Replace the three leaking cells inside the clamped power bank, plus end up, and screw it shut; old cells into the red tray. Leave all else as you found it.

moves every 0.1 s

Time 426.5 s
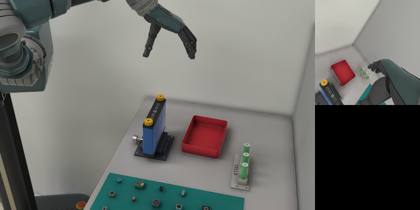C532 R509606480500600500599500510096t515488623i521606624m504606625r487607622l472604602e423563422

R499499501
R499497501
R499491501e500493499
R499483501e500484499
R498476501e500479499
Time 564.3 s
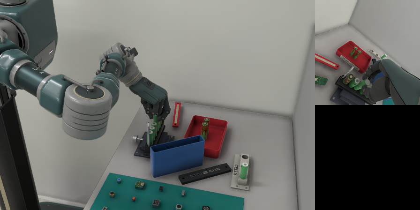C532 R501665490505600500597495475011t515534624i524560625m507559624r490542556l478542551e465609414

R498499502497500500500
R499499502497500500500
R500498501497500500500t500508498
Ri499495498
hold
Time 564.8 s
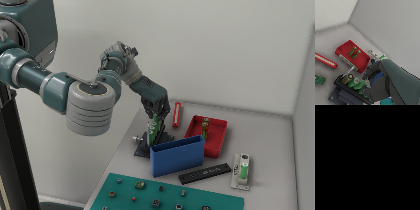C532 R501664490505600496597494476011t515534624i524560625m507559625r490542556l478542551e466608416

Rt500506498i499496499m500498499r500501500
Ri499497499
R499500501499500501500
R499500501497500503500
R500500502495500504500
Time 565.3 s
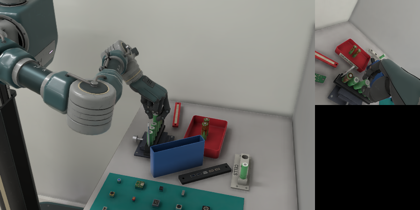C532 R501664490502600493597496476012t515534624i524561625m507559624r490543556l478542551e467608417

R500500502496500502500
R500501501498500501500
R499502500
R499502501
R499503501
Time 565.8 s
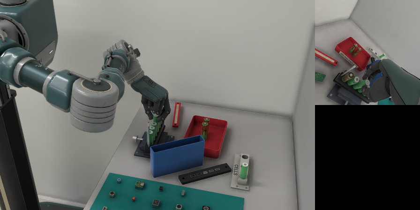C532 R501665490500600490597497476012t515534624i524561625m507559624r490543556l478542551e468608419

R500503501
R500503501
R499504501
R499505501
R499505501e500500501
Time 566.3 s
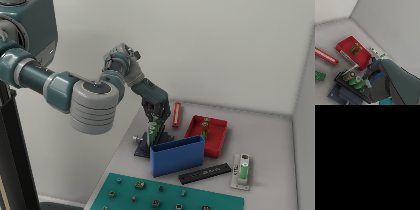C532 R501667490500600490597497476012t515534624i524561625m507559624r490543556l478542551e468609419

R499505501
R499505502
R499505501
R500504501
R500503501
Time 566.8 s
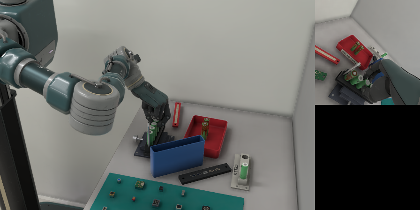C532 R501670490501600490597497476012t515534624i524560625m507559624r490543556l478542551e468610419

R499503501
Rt499507498m499496498
R499499501t499509498i499496499
hold
hold
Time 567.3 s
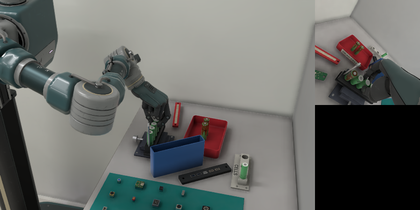C532 R501670490500600490597497476011t514534624i523560625m506559624r490543556l478542551e468610419

R499500501
hold
hold
Rt500505498i500497499m500497499
Rt500501500i500499500m500499500
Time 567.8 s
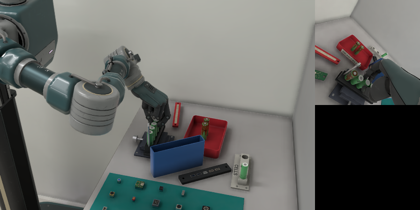C532 R501670490500600490597497476011t514534624i524560625m506559624r490543556l478542551e468610419

Rt500499500i500501500m500501500
Rt500499500i500502500m500502500
Rt500498500i500503500m500503500
R499499501t500497500i500503500m500503500
R499493501t500492500i500507500m500508500r500499502l500499501
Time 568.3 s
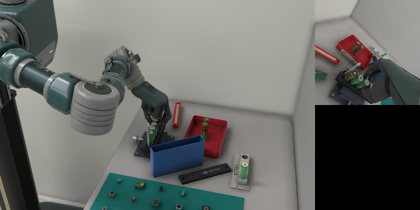C532 R501670490500600490597497476018t514530624i524564625m506562624r490543556l478542551e468610419

R499484501t501493500i500507500m500507501r500498504l501497503
R499472501m501506501r500498507l501498505
R500463504t501497500l500499503
R503463517504500499500l500500502e506482507
R506473530507500499500m500501500r500500502l500500502e510489515
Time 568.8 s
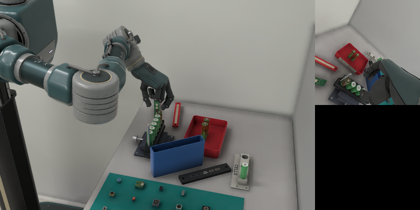C532 R502654495501600494597497476032t515523624i524570625m507570625r490541563l478539556e469603420

R506503528506500500500r500500502e508506514
R503531519504500500500e504520511
R501540509r500500502l501500502
R499535503r500499501
R499525501
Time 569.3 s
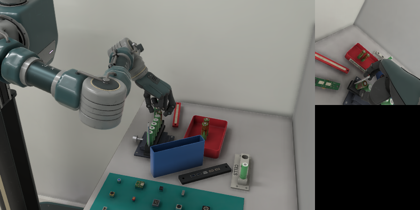C532 R503668501501600499597499475033t515523624i524570625m506570625r490540566l479539559e471611426

R499515501l500500501
R499507501
hold
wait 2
Rt500504500i500495500m500495500
hold
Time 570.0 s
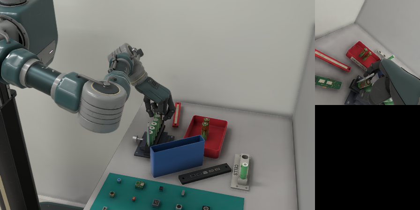C532 R503671501502600499597498475031t515524624i524569625m506569625r490540566l479539560e471613426

Rt500504500i500495500m500495500
Rt500503500i500495500m500495500
Rt500503500i500495500m500495500
Rt500503500i500495500m500495500
Rt500504500i500494500m500495500
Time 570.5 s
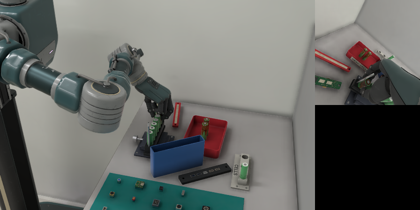C532 R503671501502600499597498475018t515529624i524561626m506561625r490540566l479539560e471613426

Rt500504500i500498500m500497500
Rt500504500i500500499m500500499
Rt500499500i499497499m500498499
Rt501508498i499492498m500494498r500500499l500500499
Rt502517494i498487497m499489496r500500497l500500497
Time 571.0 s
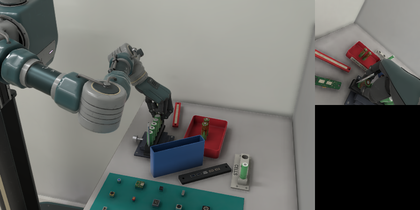C532 R503671501502600499597498475012t515532624i524559626m507559625r490540566l479539559e471613426

Rt503524491i497485495m499487494l501500497
Ri497487495r500500497
R499497501t503524490i497486494m499488494r500500497l501501497
R499493501
R499488501t503524491r500500497
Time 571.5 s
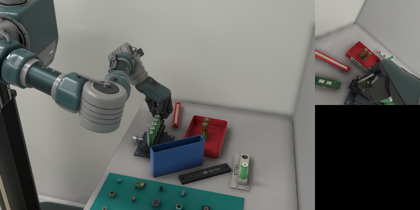C532 R503670501501600499597499476009t515534624i525558626m505557625r490540561l479540555e471613425

R499483501r500500497l500500498
R499480501
R499476502e502486499
R500471501r500501498l500501498e502483499
R502466500e501481497
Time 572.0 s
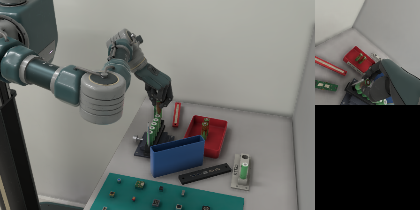C532 R503658501502600499597498475009t515534624i525557625m505557625r490540558l479540552e472607425

R514475495e498485493
R531492489r499501499l500501499e496493491
R544507484e495501490
R548512483501500500500e496503493
R547515483m500489495r500502499
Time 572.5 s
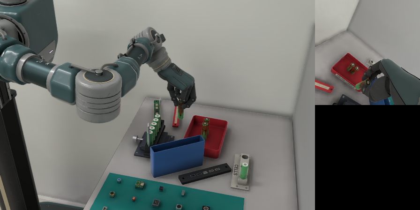C532 R523657494501600500597499475009t515534624i525557625m505557625r490541556l478542551e470603422

R546518483
R539525486
R525536491e501517506
R512538496e500518505
R503532500e499517504
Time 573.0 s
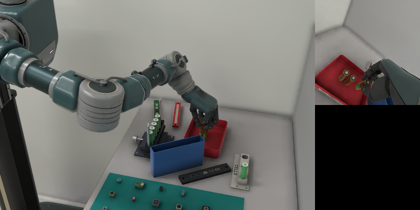C532 R538672488501600500597499475009t515534624i525557625m505557625r490543556l478542551e470610423

R500523501e499513503
R499515501
R499509501
hold
Rt502523491i496485494
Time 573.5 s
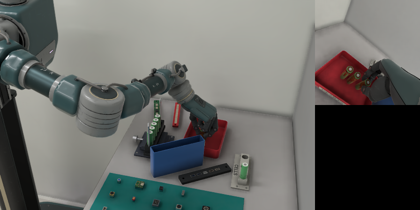C532 R538678488501600500597499476009t515534624i525557625m505557625r490543556l478542551e470615424

hold
hold
R499500502t501512496i498492497m500494497
Rt501500500i501500500m500499500
Rt500499500i501501500m500501500
Rt500499500i500502500m500502500
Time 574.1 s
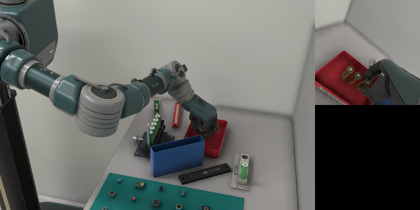C532 R538678488501600500597499476012t515531624i525559626m505558625r490543556l478542551e470615424

R499500500t500499500i500502500m500502500
R499499500t500498500i500503500m500503500
R499493501t500492500i500509500m500510500r500499504l500499503
R499486501t500488500i499514500m501514500r500499503
R499475501t500484500i499517500m501517500r500498507l501498506
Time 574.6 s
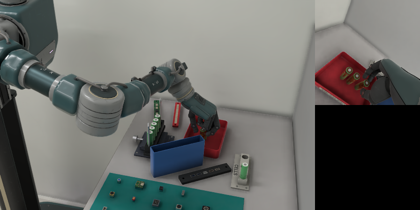C532 R538676488501600500597499476029t515524624i525568626m505568625r490542558l478541553e470613424

R501468499t500489500m501512500r500499504l500499503
R507470488e498482491
R515478476m500503500r500500502l500500502e495483487
R521491465
R524502462r500500502
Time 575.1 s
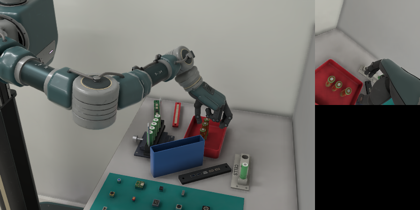C532 R544663479501600500597499476052t514513624i524580626m506580625r490541563l478540557e468606419

R525507460r500500502l501500502
R525507460
R524507460
R524507461e496503496
R521506465e499501499
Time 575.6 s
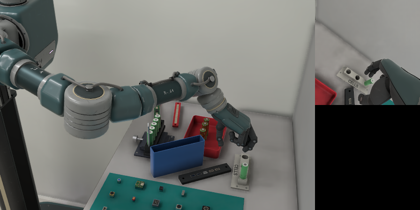C532 R557668457501600500597499476052t514513624i524580626m506580625r490541565l479539559e465608414

R518505471e500502501
R513504479e502503503
R508502487
R503500494
R500500499500501499500
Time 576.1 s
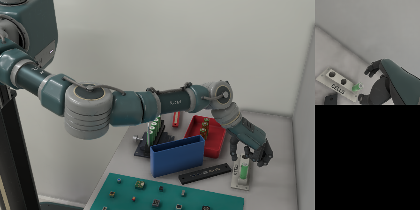C532 R564670446501600500597499476052t514513624i524580626m506580625r490541565l479539559e465609415

hold
hold
R498506503t501503500i500497500m500497500
R497513504t501509500i500491500m500491500
R496517504t500512500i500487500m500488500
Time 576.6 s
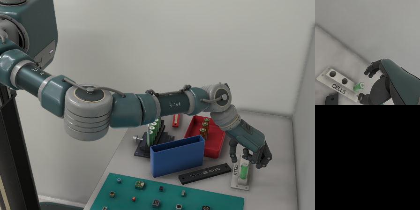C532 R563672447501600500597499475046t515516624i524576626m506577625r490541565l479539559e465610415

R497515503t500511500i500487500m500488500
R497509503499500500500t500510500i500486500m500488500
Rt500510500i500493500m500489500
Rt500509500i500494499m500494500
Rt500503500m500496500
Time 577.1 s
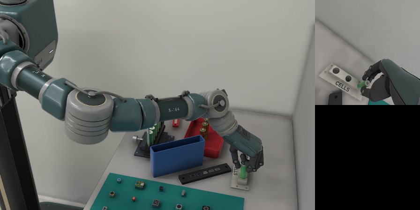C532 R563677447501600499597498475014t515532625i524560626m506560626r490541565l479539559e465613416

Ri499497499m500498499
R500498500t500505498i499496499m500496498r500500499l500500499
R500492501t501510496i499494498m500495497r500500497l500500497
R499485501t501512496m500495497
R498477501i499494499m500494498r500500497
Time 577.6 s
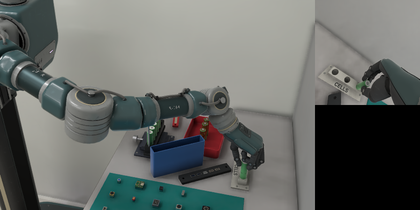C532 R563674447501600499597498475011t515532624i524557625m506559625r490541563l479540557e465611415

R497471503r500500497l501501498e501485497
R492466509l501501498e499483495
R484465515i499495498r500500497l501501498e496483492
R475467522l500500498e496484492
R470469527r500501497l500500498e496485493
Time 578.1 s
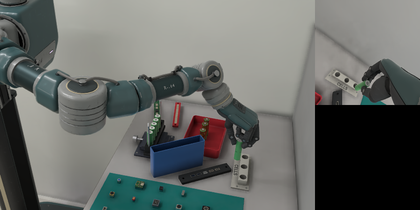C532 R557657453502600499597498475011t515532624i524557626m507559626r490541559l479541554e463602411

R467473531e496487494
R465478533l500501498
R463484534r499501498
R462489535
R461495536
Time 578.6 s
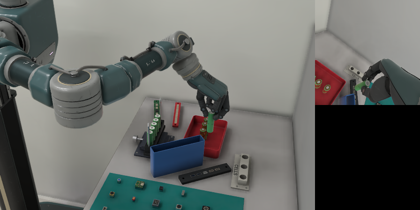C532 R538647469502600499597498475011t515532624i524557625m507559626r490542556l478541551e462598409

R461499537e506498507
R461502537e508498510
R461503536e510500513
R461507536e511503515
R462507535
